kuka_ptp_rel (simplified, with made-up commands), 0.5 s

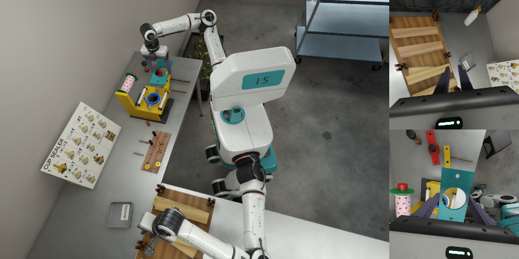R joints -3 117 20 100 -60 100 -50, 360 -439 286, -1 0 -100, -93 37 0, 91. L joints 132 74 -101 109 -87 89 -85, 484 378 308, 51 0 -86, 75 -50 44, 25. Torso joints 256. Base. Camera 231 449 1209, 1 -46 -89, -98 16 -9

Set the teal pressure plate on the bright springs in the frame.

R: PTP_REL {A1 -19.65, A2 16.23, A3 8.39, A4 -13.08, A5 8.71, A6 -9.11, A7 1.82}
R: GRIP(81.0)
L: PTP_REL {A1 0.09, A2 -0.04, A3 0.06, A4 0.13, A5 0.02, A6 0.11, A7 0.14}
